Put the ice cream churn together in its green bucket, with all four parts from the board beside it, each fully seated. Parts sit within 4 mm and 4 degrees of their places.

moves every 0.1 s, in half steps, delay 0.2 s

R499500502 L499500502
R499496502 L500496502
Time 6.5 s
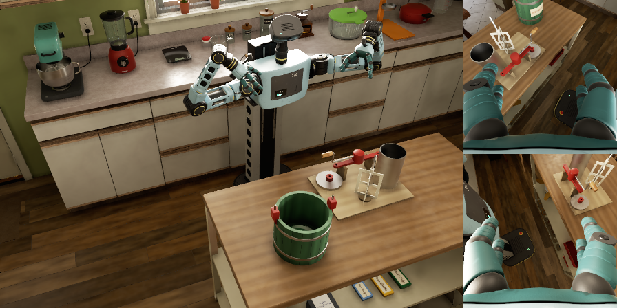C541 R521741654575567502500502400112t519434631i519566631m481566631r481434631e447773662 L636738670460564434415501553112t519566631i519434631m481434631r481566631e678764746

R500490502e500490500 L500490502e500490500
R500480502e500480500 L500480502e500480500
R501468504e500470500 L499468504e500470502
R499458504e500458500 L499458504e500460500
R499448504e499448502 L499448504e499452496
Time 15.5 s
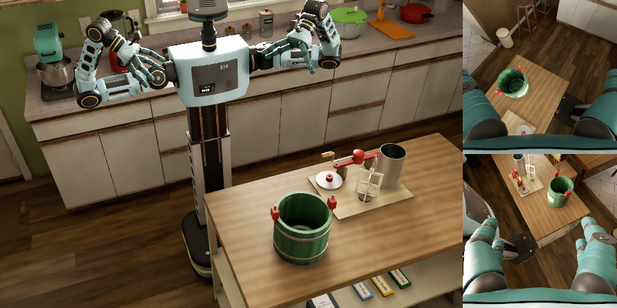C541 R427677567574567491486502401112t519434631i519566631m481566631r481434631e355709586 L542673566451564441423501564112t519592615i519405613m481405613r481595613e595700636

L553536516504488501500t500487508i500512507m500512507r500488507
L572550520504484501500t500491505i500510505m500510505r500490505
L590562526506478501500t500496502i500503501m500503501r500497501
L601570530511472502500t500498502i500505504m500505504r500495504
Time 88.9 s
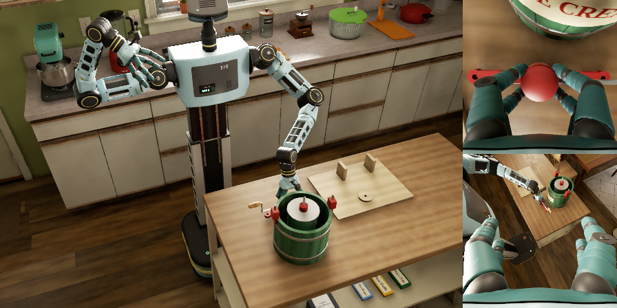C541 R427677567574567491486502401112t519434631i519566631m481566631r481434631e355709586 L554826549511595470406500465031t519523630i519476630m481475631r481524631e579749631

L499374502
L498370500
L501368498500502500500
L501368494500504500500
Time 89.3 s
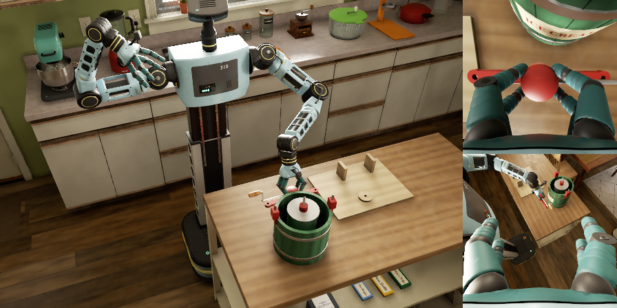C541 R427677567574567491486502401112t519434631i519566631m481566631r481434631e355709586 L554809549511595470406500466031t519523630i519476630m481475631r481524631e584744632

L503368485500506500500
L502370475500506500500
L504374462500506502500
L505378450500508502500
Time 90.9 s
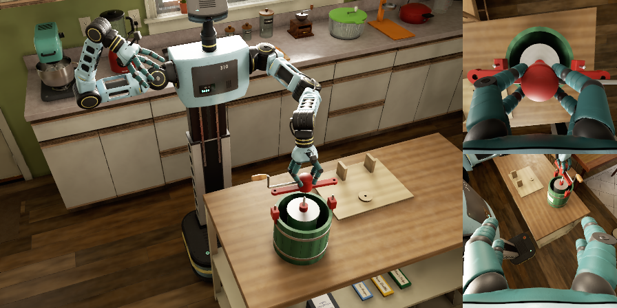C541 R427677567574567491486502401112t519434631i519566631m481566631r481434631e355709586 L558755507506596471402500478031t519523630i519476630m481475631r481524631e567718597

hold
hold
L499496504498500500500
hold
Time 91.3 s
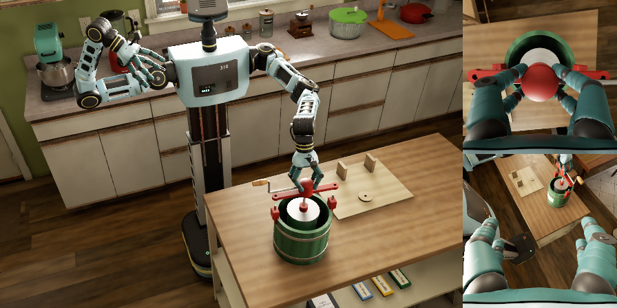C541 R427677567574567491486502401112t519434631i519566631m481566631r481434631e355709586 L559758505507595470402500478031t519523630i519476630m481475631r481524631e566719596

hold
hold
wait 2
L502496508t500484495r500472489
hold
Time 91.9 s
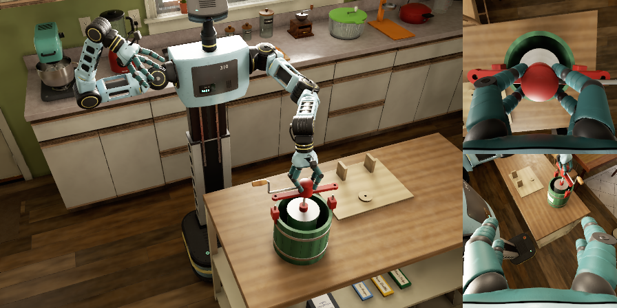C541 R427677567574567491486502401112t519434631i519566631m481566631r481434631e355709586 L559758504507595470402501478031t519523630i519476630m481475631r481524631e566719597

hold
hold
L501504506500500502500
L501514506501502504500
L501522506
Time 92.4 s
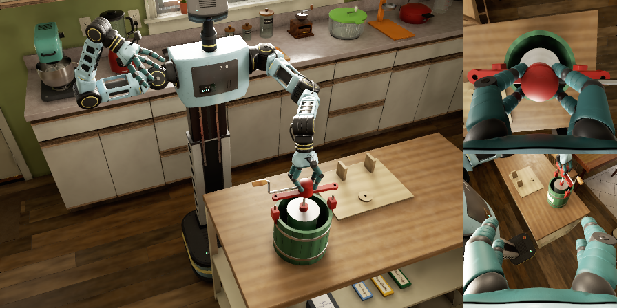C541 R427677567574567491486502401112t519434631i519566631m481566631r481434631e355709586 L559758505507595470402501478031t519523630i519476630m481475631r481524631e566719597

L501524504
L501524504500500502500
L501524506
L499526506
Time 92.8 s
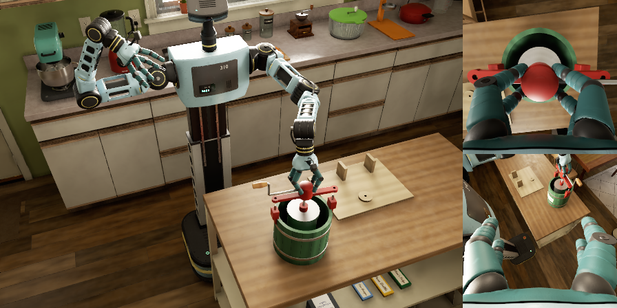C541 R427677567574567491486502401112t519434631i519566631m481566631r481434631e355709586 L559762505506595470402499479031t519523630i519476630m481475631r481524631e566721597

L499526506
L501524504
L501524504
L499526504m500528489
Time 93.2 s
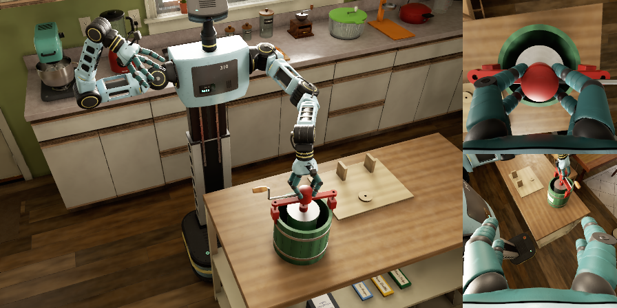C541 R427677567574567491486502401112t519434631i519566631m481566631r481434631e355709586 L559768505506595471402499479031t519523630i519476630m481475631r481524631e566723597

L499524506
hold
L501504506
hold
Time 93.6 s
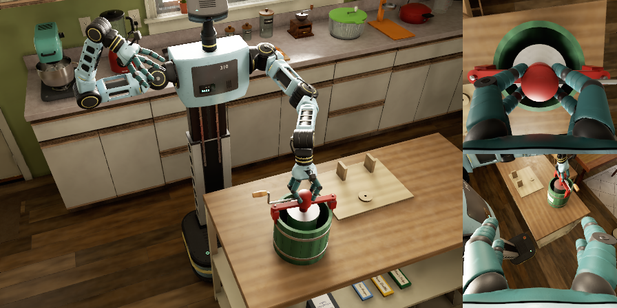C541 R427677567574567491486502401112t519434631i519566631m481566631r481434631e355709586 L559773505506595471402499479031t519523630i519476630m481475631r481524631e565725598

hold
hold
hold
L501502504t499492498i500514496m500514496r500485496
Lt500499500i500499500m500499500r500499500
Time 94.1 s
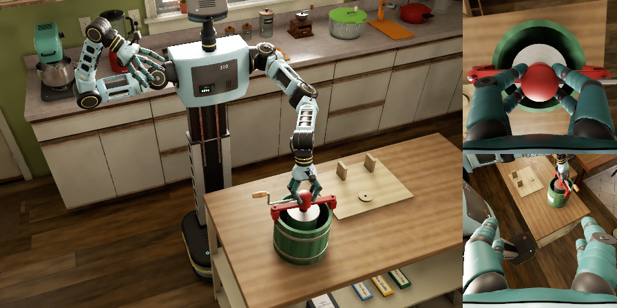C541 R427677567574567491486502401112t519434631i519566631m481566631r481434631e355709586 L559773505506595470402499479031t519523630i519476630m481475631r481524631e565725598

L501500504t500502500i500498500m500498500r500502500
L501498504t500504500i500496500m500496500r500504500
Lt500511500i500490500m500490500r500511500
L501494504t500526500i500475500m500477500r500524500
L501480504t499525501i500475500m500476500r500525500
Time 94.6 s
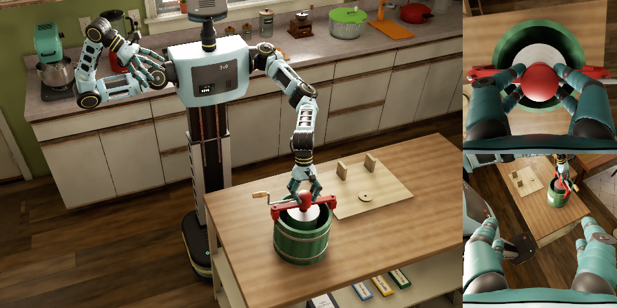C541 R427677567574567491486502401112t519434631i519566631m481566631r481434631e355709586 L559774505505595471402499479038t519527630i519473631m481472631r481528631e565725598

L501462504r500518500
L501436504t499506500i500491500
L501414506i500497500m500497500
L498394519m500499500e510464498
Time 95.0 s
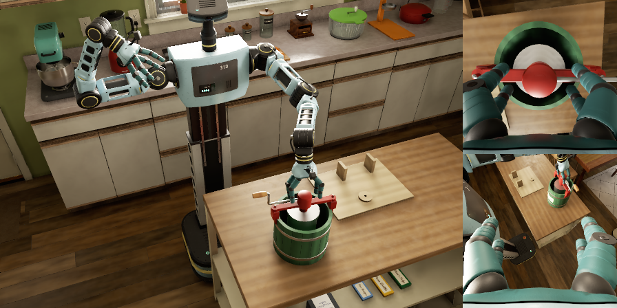C541 R427677567574567491486502401112t519434631i519566631m481566631r481434631e355709586 L559770505505595470402499479088t519552631i519449631m481449631r481551632e566724597

L496384534e518468506
L493390549
L491404560
L492428555
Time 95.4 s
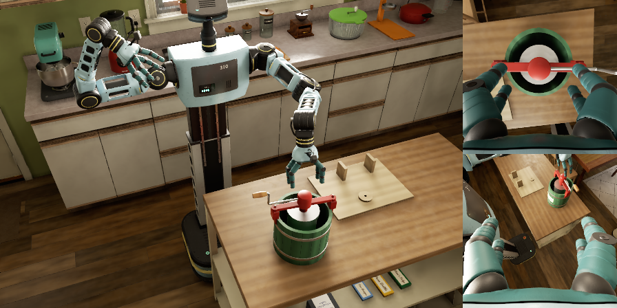C541 R427677567574567491486502401112t519434631i519566631m481566631r481434631e355709586 L558752508505595470402499479090t518553631i519447631m481447631r481553631e568719598

L494450545
L496474528
hold
hold
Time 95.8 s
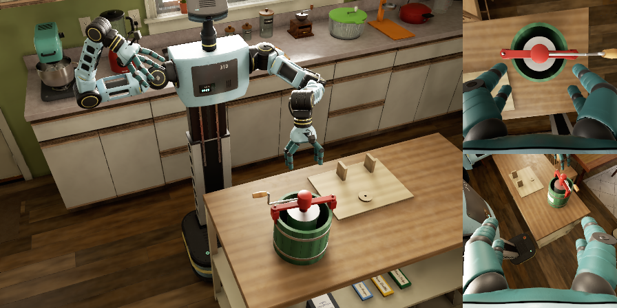C541 R427677567574567491486502401112t519434631i519566631m481566631r481434631e355709586 L557740516505595470402499479090t518553631i519447631m481447631r481553631e573716601

L501498506
hold
hold
hold
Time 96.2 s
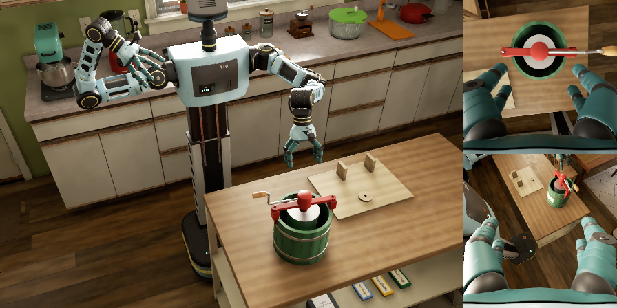C541 R427677567574567491486502401112t519434631i519566631m481566631r481434631e355709586 L556739517505595470402499479090t518553631i519447631m481447631r481553631e574715602

hold
hold
L500500502
hold
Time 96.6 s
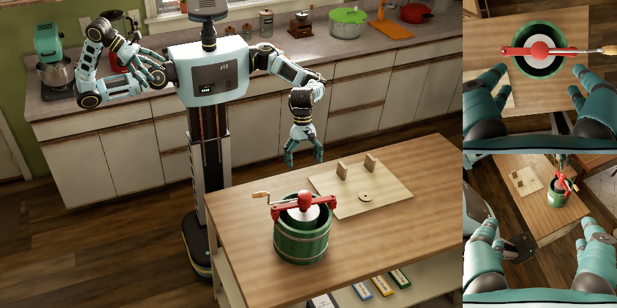C541 R427677567574567491486502401112t519434631i519566631m481566631r481434631e355709586 L556739517505595470402499479090t518553631i519447631m481447631r481553631e574715602

hold
hold
hold
hold
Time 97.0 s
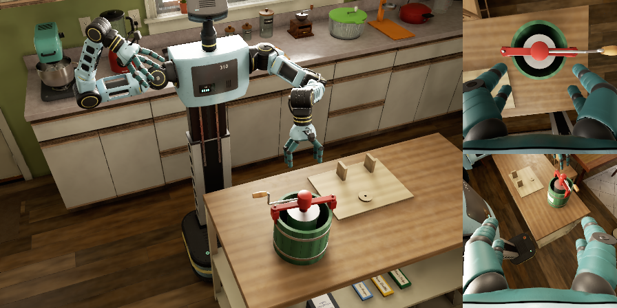C541 R427677567574567491486502401112t519434631i519566631m481566631r481434631e355709586 L556739517505595471402499479090t518553631i519447631m481447631r481553631e574715602

done
